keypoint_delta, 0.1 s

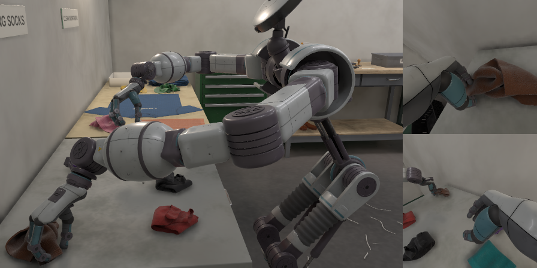R -282 402 1446, 27 82 -51, -89 0 -46, 39, tips 21 28 153, 30 88 155, 6 88 155. L -375 572 837, -2 100 -4, 58 5 81, 37, tips 21 -29 153, 30 -86 155, 6 -87 154. Base. Camera 1394, 0 30 95, 100 -1 0

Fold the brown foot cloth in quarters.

R500500500504501502496501498t500500500i500500500m500500499 L499501499495500492507501507t500493500i500506500m500505500
